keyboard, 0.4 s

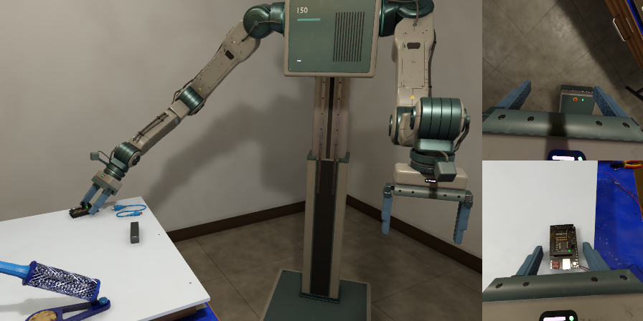R -499 506 1142, -54 71 -45, -64 0 76, 70. L 327 332 632, 0 100 0, -95 0 31, 110. Camera 524, 0 29 96, 100 1 0

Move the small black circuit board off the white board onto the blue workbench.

R> f6 w1
